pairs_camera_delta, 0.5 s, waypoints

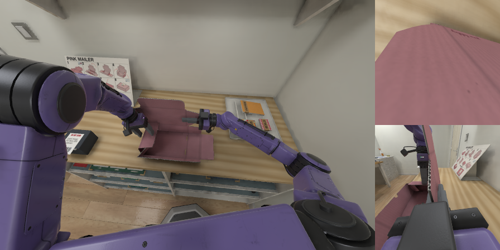R -15 -33 635, -100 -6 5, 8 -89 45, 6. L -213 43 653, 26 60 76, 96 -14 -22, 59. Base. Head -8 52. Camera 1449, 0 -62 -79

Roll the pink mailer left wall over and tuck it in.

R: position x=-1 y=+2 z=-1 rotation rx=+0.8 ry=-0.7 rz=+0.1 grip=-6 | L: position x=+2 y=+4 z=+6 rotation rx=+0.0 ry=-0.8 rz=+0.7 | base forward=+0 left=+0 turn_left=+0.0
